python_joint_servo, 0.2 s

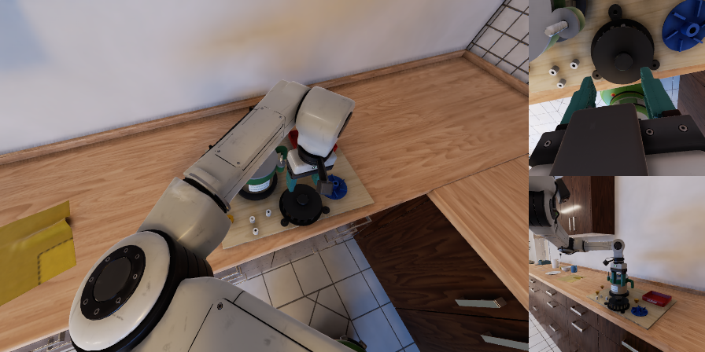R joints -60 71 95 109 -71 -91 -52, 732 15 147, 0 0 -100, 4 -100 0, 62. Torso joints 589. Base. Head -14 59. Camera 508 178 600, 50 -13 -86, -25 -97 0
arm.servo_j([-1.044, 1.248, 1.655, 1.897, -1.237, -1.594, -0.904])
arm.gripper.move(0.062)
torso.move(0.589)
base.move(0.000, 0.000, 0.000)
head.move(-0.250, 1.026)

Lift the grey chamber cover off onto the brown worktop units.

arm.servo_j([-1.046, 1.322, 1.560, 1.813, -1.333, -1.640, -0.800])
head.move(-0.248, 1.025)
